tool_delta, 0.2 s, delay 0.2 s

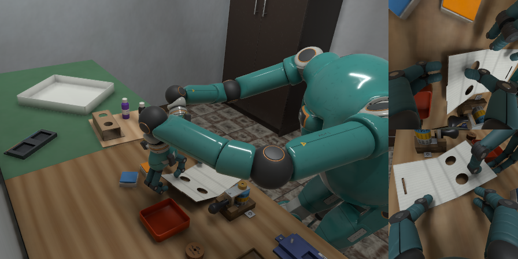R 3 595 815, 20 61 -77, -91 -17 -37, 79, tips 0 -49 145, 12 47 147, -12 47 147. L -41 603 710, 18 97 17, 67 -24 70, 38, tips 0 28 129, 12 -27 131, -12 -27 130. Base. Camera 630, 2 51 86, 100 -5 0

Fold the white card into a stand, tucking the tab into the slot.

R500500500500500500501t500501500i500501500m500501500 L500502501500500500501t500500500i500500500m500499500 B500500500
